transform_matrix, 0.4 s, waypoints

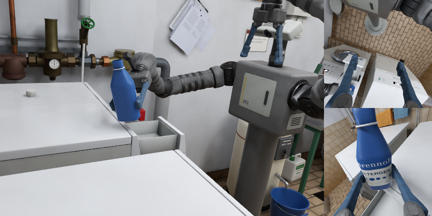R 745 15 84, 59 70 -40, 68 -70 -22, 73. L 306 149 263, 0 0 -100, -12 99 0, 124. Camera 1121 825 376, -51 -80 -31, -86 51 9
right matrix: 0.431 0.680 0.594 0.745 0.142 -0.701 0.699 0.015 0.891 -0.217 -0.398 0.084; gripper: 0.073
left matrix: -0.992 -0.122 -0.001 0.306 -0.122 0.992 -0.004 0.149 0.002 -0.004 -1.000 0.263; gripper: 0.124

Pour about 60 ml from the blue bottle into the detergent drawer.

right matrix: 0.664 0.633 0.398 0.630 0.080 -0.590 0.804 0.018 0.744 -0.502 -0.442 0.068; gripper: 0.055
left matrix: -0.992 -0.122 0.000 0.306 -0.122 0.992 -0.003 0.149 0.001 -0.003 -1.000 0.263
